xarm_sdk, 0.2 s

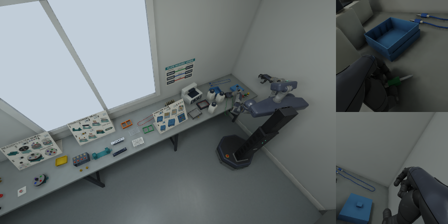R 530 -231 333, 43 28 -86, 87 14 48, 36, tips 15 12 112, 15 82 113, 6 43 74, -10 40 66, -21 39 59. L 616 67 8, 35 -13 -93, -36 -93 0, 3, tips 18 -33 107, 19 -59 107, 6 -44 69, -10 -40 61, -21 -40 56. Base. Camera -683 1164 1580, 59 -10 -80, -18 -98 -1
right.set_servo_cartesian([530.2, -231.0, 332.7, 150.8, -10.8, 105.0])
right.set_gripper_position(318)
right.move_thumb(15.1, 11.5, 111.5)
right.move_index(14.9, 81.7, 112.6)
right.move_middle(6.1, 43.3, 74.4)
right.move_ring(-10.2, 40.4, 65.8)
right.move_little(-21.2, 39.2, 59.3)
left.set_servo_cartesian([616.4, 67.3, 7.8, 179.9, -21.9, -20.8])
left.set_gripper_position(29)
left.move_thumb(17.5, -32.8, 106.6)
left.move_index(19.1, -58.7, 106.9)
left.move_middle(6.2, -43.6, 68.9)
left.move_ring(-9.7, -40.1, 60.9)
left.move_little(-20.9, -40.1, 55.6)
base.move(0.0, 0.0, 0.0)

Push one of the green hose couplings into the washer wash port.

right.set_servo_cartesian([529.6, -231.0, 333.0, 150.7, -10.8, 105.0])
right.set_gripper_position(319)
right.move_thumb(14.3, 11.7, 111.9)
right.move_index(14.8, 81.8, 112.6)
right.move_middle(6.1, 43.3, 74.5)
right.move_ring(-10.2, 40.6, 65.2)
right.move_little(-20.9, 39.2, 59.2)
left.set_servo_cartesian([585.1, 68.3, 37.6, 181.3, -23.2, -20.8])
left.set_gripper_position(0)
left.move_thumb(18.6, -41.1, 102.4)
left.move_index(20.0, -52.3, 104.4)
left.move_middle(6.2, -43.6, 65.9)
left.move_ring(-9.7, -40.1, 58.8)
left.move_little(-21.0, -40.6, 53.6)
base.move(-0.1, 0.2, 0.0)
